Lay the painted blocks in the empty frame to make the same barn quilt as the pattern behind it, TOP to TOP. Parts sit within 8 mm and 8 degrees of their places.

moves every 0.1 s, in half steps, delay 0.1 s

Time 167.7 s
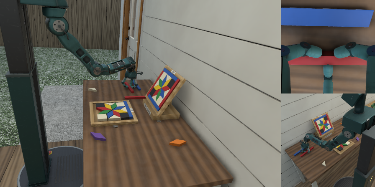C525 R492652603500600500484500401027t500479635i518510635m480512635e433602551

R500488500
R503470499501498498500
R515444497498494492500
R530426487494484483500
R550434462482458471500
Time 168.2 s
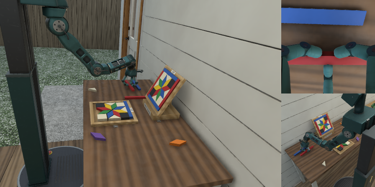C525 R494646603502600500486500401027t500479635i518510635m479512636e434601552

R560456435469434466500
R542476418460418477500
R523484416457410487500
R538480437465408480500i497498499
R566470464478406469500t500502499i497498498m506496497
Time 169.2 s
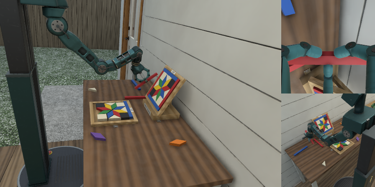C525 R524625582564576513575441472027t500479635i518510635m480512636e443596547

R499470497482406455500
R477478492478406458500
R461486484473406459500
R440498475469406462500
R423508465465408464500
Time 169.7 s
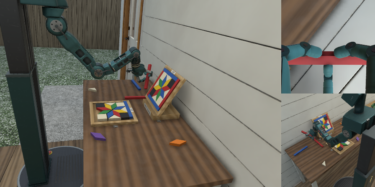C525 R522618582559557557541418539027t500479635i518510635m480512636e439601539

R409520450461410468500
R400530441457412471500
R397536434456418477500
R397540430457424482500
R399540426459430488500
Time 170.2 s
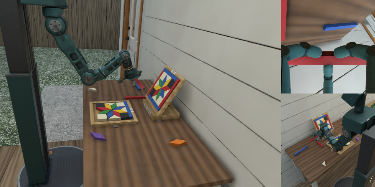C525 R498623569523569569473437572027t500479635i518510635m480512636e426610531

R407540421459436488500
R431534415452436475500
R457528406447434463500
R461526399442434465500
R449530395439440474500
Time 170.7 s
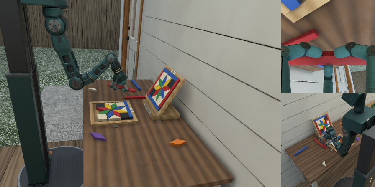C525 R477633547505591542423477559027t500479635i518510635m480512636e409617526

R437534409446452490500
R432536426456466505500
R445530450471478511500
R466522471483486509500
R484512488493494505500
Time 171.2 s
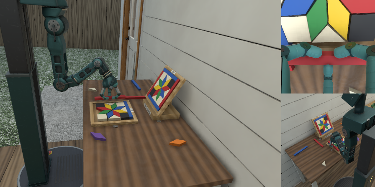C525 R462642524503600503404502528027t500479635i518510635m480512636e388620524

R495504497
hold
hold
R501506503497500501500
R502514504495500501500
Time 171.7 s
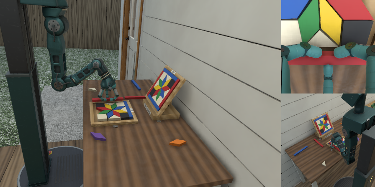C525 R460643523501600500403501525027t500479635i518510635m480512636e386620524

R501520503
R500518500
R504512498
R507504495
R509500492
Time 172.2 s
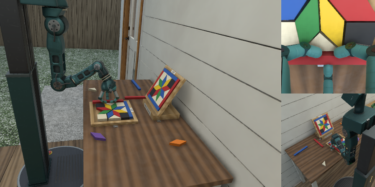C525 R460647523500600497403500525027t500479635i518510635m480512636e385620523

R509500492498500499500
R506502497489500496500t500502499
R503502502478500494500
R501502505472500493500
R501504505474500492500i497498498m505497497
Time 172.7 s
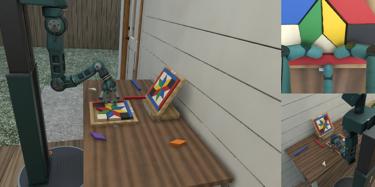C525 R462647521502599487403506525027t500480635i518510635m479512636e385620523

R500502504484500496500t500501500i499499499m502499499
Rt500499500i501500500m499500500
R499500502498500499500t500498500i502501500
Rt500497500i503502500m499501500
Rt500497500i503502500m498501500
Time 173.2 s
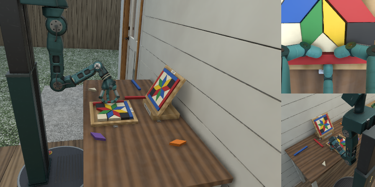C525 R462648522506597477404511524029t500478635i519511635m479512636e383620522

R500500500t500497500i503502500m496502500
Rm496502500
Rm496502500
R500500500
R500492500m498501501
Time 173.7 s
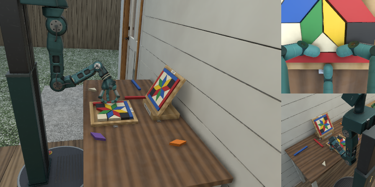C525 R462648522506597477403511524036t500475635i522513635m475514635e383620522

R499480502t500500501i500500501m500500501
R492470514502498501500t500501501
R480466530503496502500t500503500i497498499m504498498
R461472556507492504500t500499501i500500501m503498500
R444482581509486505500t500501500i498499499m502499499
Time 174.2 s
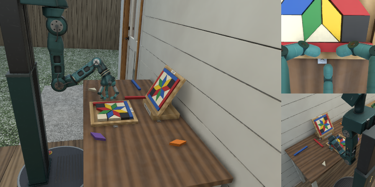C525 R459641526505598479403510522034t500476636i521512635m476514635e385620523

R437492595509482508500t500498501i502501501m501499501
R435498599511478509500
R434504596512476507500
R434508596512474507500
R436514597514472508500
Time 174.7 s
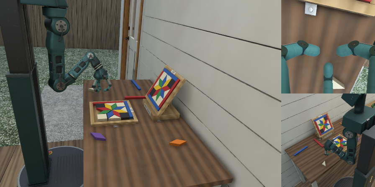C525 R442640551504599488400504504035t500474637i522513636m478513636e384620519

R437520595514472508500
R440522588512476507500
R447522580510480506500
R461518561508484502500
R475512536506490501500
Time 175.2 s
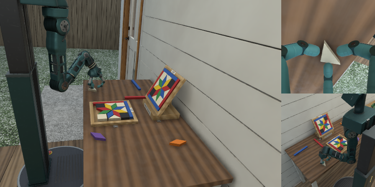C525 R427645574500600498402500483035t500474637i522513636m478513636e386620519

R488506516503496502500
hold
hold
hold
R498512499
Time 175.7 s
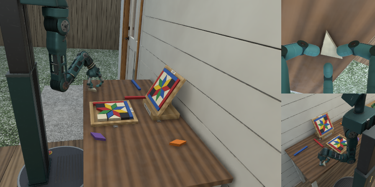C525 R425646577500600500402500480035t500474637i522513636m478513636e387620520

R496524500500498500500t500502500i498499500m502499500
R497524501t500502499i498499499m502499499
R500516500t500502500i499499500m501499500
R500508500t500501499i499499499m502499499
Rt500502499i497498499m503498499
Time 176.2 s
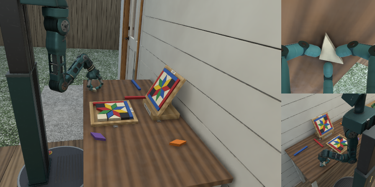C525 R425651577500600500402500479031t500476636i521512636m479512636e386620517

Rt500500499i499500500m501500500
R500500500t500501500i498499500m502499500
Rt500503501i498499501m503498501
Rt500504501i497498501
Rt500499501i501501501m501500501
Rt500501499i498499499m502499498
Rt500502498i497498498m503498497
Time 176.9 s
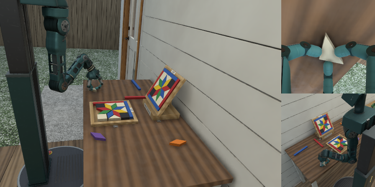C525 R424651577500600500402500479026t500478637i519511636m482510637e386620517

hold
Rt500501499i498499499m502499498
hold
hold
R500488500
R502472497
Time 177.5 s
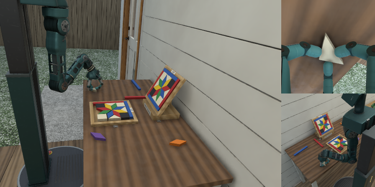C525 R424651577500600500402500479026t500478636i519511636m482510636e386620517

R505454482500504500500m502499499
R516446463500510500500
R547456437500526500500
R575472416500540500500
R588486403500548500500i497499499
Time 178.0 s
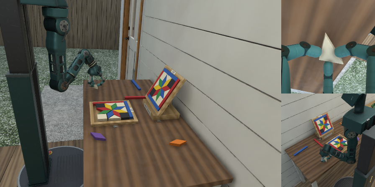C525 R431640567500600500400500492026t500478636i519511636m482510636e386620519

R586492395498550499500t500502499
R574496383498550499500
R558500374498548499500i497498498
R540502369498546499500
R525506364497544498500
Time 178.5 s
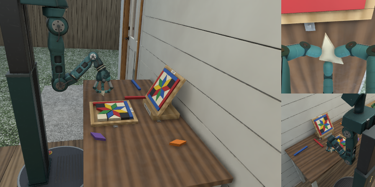C525 R450638538499600501406499535026t500478636i519511636m482510636e385620522

R503510361497542498500
R490514365498540499500
R491516375498536499500
R499516389496528500500
R507514419496520500500
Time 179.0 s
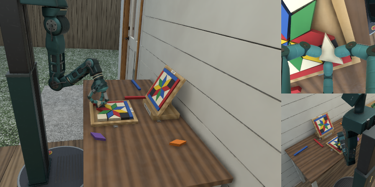C525 R450641504500600501424499565026t500478636i519511636m482510636e382620525

R511510449498512499500
R508506477
R504502493
hold
hold
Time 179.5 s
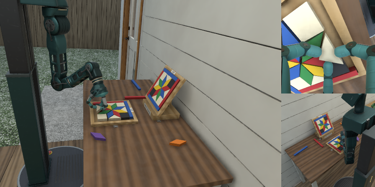C525 R451643494500600500429500570026t500478636i519511636m482510636e386620525

R499502502497500501500
R499506502
R499514502
R499522502t500501499
R500520500t500501500i499500500m501500500
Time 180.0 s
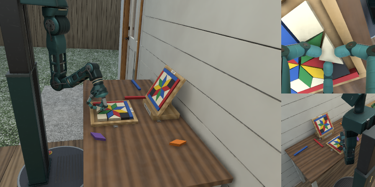C525 R451645495500600499429500570026t500478636i519511636m482510636e384620525

R500514500t500499500i501500500m499500500
R500508500t500498500i501501500m499501500
Rt500497500i502501500m498501500
Rt500497500i503502500m496502500
Rt500497500
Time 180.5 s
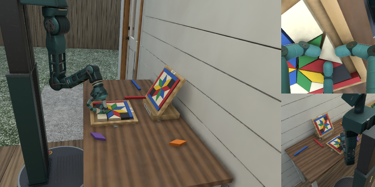C525 R451648495500600499429501570029t500476636i520512636m481511636e383620526

Rm497502500
Rt500499500
hold
hold
R511482513t500499500i501501500
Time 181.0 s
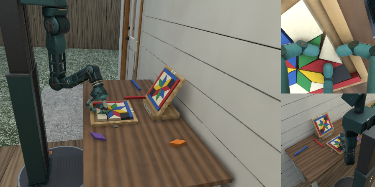C525 R451648495500600499429500570035t500474636i522513636m478513636e383620526

R526468531500502500500m499501500
R554470559500504500500
R574484584502508501500
R585492597502512501500m499500500
R588494601500516500500m500500501
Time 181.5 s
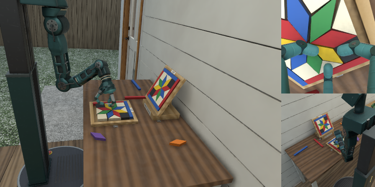C525 R463642508499600499432500573037t500473636i523513636m477513636e393620523

R586498600501518498500
R584502599501522498500
R585506597501526498500
R587508598500528500500
R587514598502530501500
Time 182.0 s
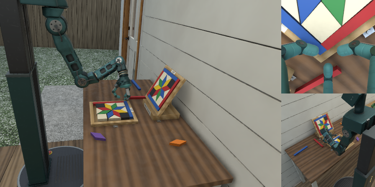C525 R488643537500600499450501587038t500473636i523513636m477513637e422612535

R583518596503532499500
R577520590501532498500
R570520579501530498500
R551514557501522498500
R531510534501514498500
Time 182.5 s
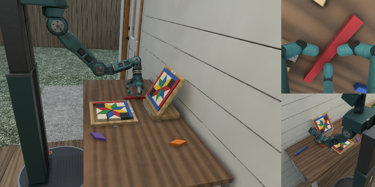C525 R506647557499600499473501596038t500473636i523513636m477513637e440598547

R512506516
hold
hold
hold
R500512500502502501500
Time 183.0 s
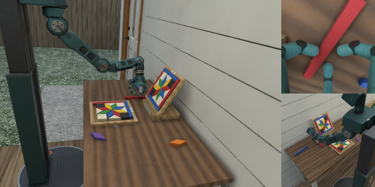C525 R509648560500600499477501597038t500473636i523513636m477513637e445593550

R502522501t500503501i498499501m503499500
R503522499t500502500i498499499m502499499
R500516500t500503499i495497498m505497498
R500508500t500499500i499500500m501500500
Rt500501499i498499499m503499499
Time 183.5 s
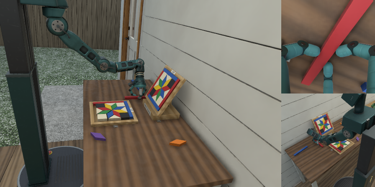C525 R509652560500600500477500597031t500475636i520512635m480512636e445592550

Rt500503499i496498498m504498498
Rt500506498i494496497m506496497
hold
Rt500506498i495497498m505497498
hold
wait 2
